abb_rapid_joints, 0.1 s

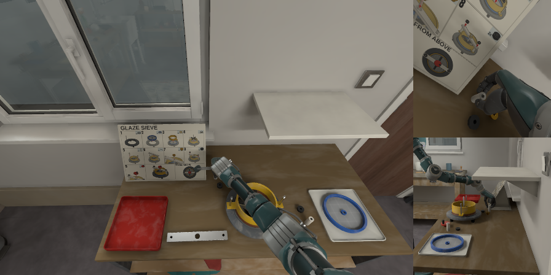R joints 33 11 -41 57 7 -47 38, 643 -72 45, 0 0 -100, 100 -1 0, 14, tips 15 32 125, 24 60 125, 6 63 125, -10 43 56, -22 42 51. Torso joints 857. Base. Camera 135 -6 821, 70 -3 -71, -4 -100 0
MoveAbsJ [32.7,10.8,-41.4,56.8,6.7,-46.6,38.2], vmax, fine, tool0;
g_MoveTo 14.4;
Set_thumb [15.0,32.0,124.6];
Set_index [23.6,60.3,124.5];
Set_middle [6.0,62.6,125.1];
Set_ring [-10.0,43.2,55.9];
Set_little [-21.8,41.9,50.9];
Set_torso [857.2];
Set_base [0.0,0.0,0.0];

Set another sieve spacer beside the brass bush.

MoveAbsJ [33.1,11.4,-42.7,57.1,7.4,-46.7,39.1], vmax, fine, tool0;
g_MoveTo 17.6;
Set_thumb [15.0,30.1,124.6];
Set_index [23.6,62.7,124.6];
Set_middle [6.0,64.5,125.1];
Set_ring [-10.4,42.8,55.8];
Set_little [-21.4,41.8,51.1];
Set_base [0.2,-0.1,0.0];
